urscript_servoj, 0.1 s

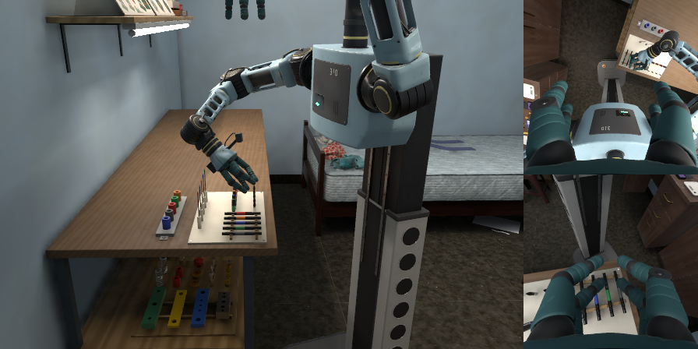R joints 68 54 -93 106 -59 78 158, 300 -125 156, -59 45 -67, 49 86 14, 17, tips 19 -17 131, 19 16 131, -19 16 131, -19 -16 131. L joints 162 6 -119 67 -19 107 -37, 348 17 620, 0 0 -100, 0 -100 0, 112, tips 19 66 131, 19 -66 131, -19 -66 131, -19 66 131. Torso joints 787. Base. Camera 635 983 614, -30 -89 -35, -95 32 0
servoj([1.1890, 0.9506, -1.6233, 1.8516, -1.0359, 1.3638, 2.7570]) # right
rq_move(217) # right
set_thumb([0.019, -0.017, 0.131]) # right
set_index([0.019, 0.016, 0.131]) # right
set_middle([-0.019, 0.016, 0.131]) # right
set_ring([-0.019, -0.016, 0.131]) # right
servoj([2.8291, 0.0966, -2.0856, 1.1763, -0.3354, 1.8741, -0.6454]) # left
rq_move(0) # left
set_thumb([0.019, 0.066, 0.131]) # left
set_index([0.019, -0.066, 0.131]) # left
set_middle([-0.019, -0.066, 0.131]) # left
set_ring([-0.019, 0.066, 0.131]) # left
set_torso([0.787])
set_base([0.000, 0.000, 0.0000])

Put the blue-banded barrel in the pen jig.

servoj([1.3385, 0.8687, -1.7853, 1.8311, -1.2098, 1.3873, 2.7590]) # right
set_thumb([0.019, -0.016, 0.131]) # right
servoj([2.8291, 0.0977, -2.0856, 1.1786, -0.3349, 1.8724, -0.6448]) # left
